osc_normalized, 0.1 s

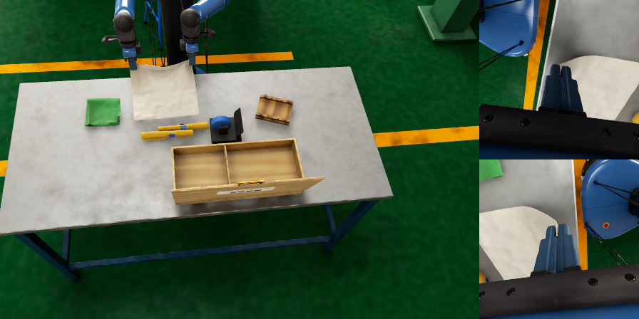R 321 -225 962, 7 0 -100, -100 0 -7, 4. L 321 24 960, 7 0 -100, 100 0 7, 2. Base. Camera 1534 -88 2312, -46 15 -88, 18 98 8

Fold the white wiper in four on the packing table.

[-0.016, -0.004, 0.001, -0.001, 0.009, 0.000, 1.00, -0.015, -0.001, -0.001, 0.001, 0.006, 0.000, 1.00, 0.000, 0.000, 0.000]
